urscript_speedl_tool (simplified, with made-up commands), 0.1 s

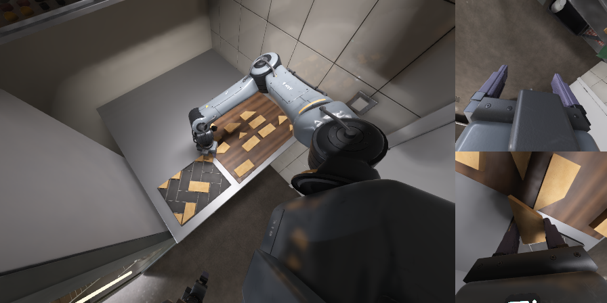R -100 769 314, 0 100 0, 98 0 -21, 51. L -117 805 -279, 0 100 0, 44 0 90, 94. Base. Head -64 67. Camera 842, 0 92 39, 100 0 0

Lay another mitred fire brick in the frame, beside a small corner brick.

right: speedl(in_tool([-0.139, -0.015, 0.031, 0.00, 0.03, -0.33]), a=5)
right: rq_move(139)
left: speedl(in_tool([0.000, 0.000, 0.000, 0.00, 0.00, 0.00]), a=5)
left: rq_move(0)
set_base([0.000, 0.000, 0.00])
set_head([0.00, 0.00])
